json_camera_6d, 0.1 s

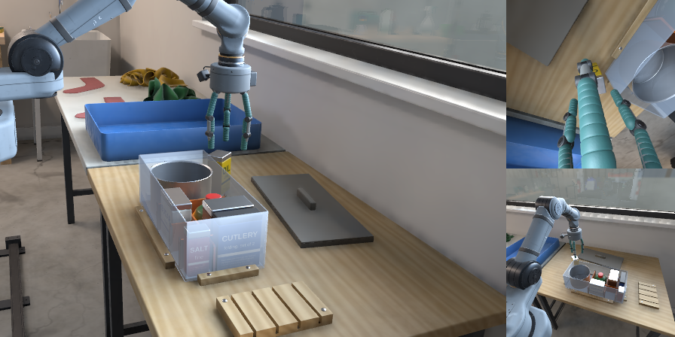R -67 -68 1402, -6 94 34, 11 34 -93, 80. Base. Camera 554, 5 -94 -34
{"arm": {"position": [-0.067, -0.068, 1.402], "rotation": [0.992, 0.023, 0.126, 0.110, 0.341, -0.934], "gripper": 0.080}, "base": [0.000, 0.000, 0.000]}

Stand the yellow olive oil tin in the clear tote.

{"arm": {"position": [-0.067, -0.068, 1.401], "rotation": [0.992, 0.019, 0.122, 0.108, 0.345, -0.932], "gripper": 0.080}, "base": [0.000, 0.000, 0.000]}
